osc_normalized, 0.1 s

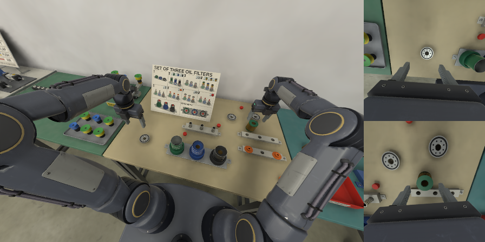R 597 -279 94, 0 0 -100, 10 -100 0, 74. L 353 338 151, 0 -1 -100, 0 -100 1, 77. Base. Camera 47 20 621, 62 16 -77, 25 -97 0

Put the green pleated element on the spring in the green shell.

[0.000, 0.000, 0.000, 0.000, 0.000, 0.000, -0.34, -0.001, 0.009, 0.001, 0.000, 0.000, 0.000, -0.39, 0.000, 0.000, 0.000]
